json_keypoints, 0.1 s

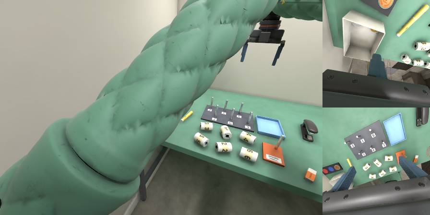R 907 115 337, 0 0 -100, 0 -100 0, 110. L 696 463 162, -32 -19 -93, 33 -94 8, 0. Camera 136 57 471, 68 53 -50, 61 -79 -1
{"right": {"points": [907.1, 115.6, 457.4, 906.9, 180.4, 337.3, 906.7, 50.4, 337.5]}, "left": {"points": [734.6, 486.6, 273.7, 699.2, 454.0, 163.3, 692.6, 472.8, 161.7]}}

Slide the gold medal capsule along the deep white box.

{"right": {"points": [907.2, 116.4, 458.1, 907.2, 181.1, 337.9, 906.9, 51.1, 338.3]}, "left": {"points": [716.1, 477.1, 258.5, 697.5, 455.1, 141.6, 691.1, 474.0, 140.7]}}
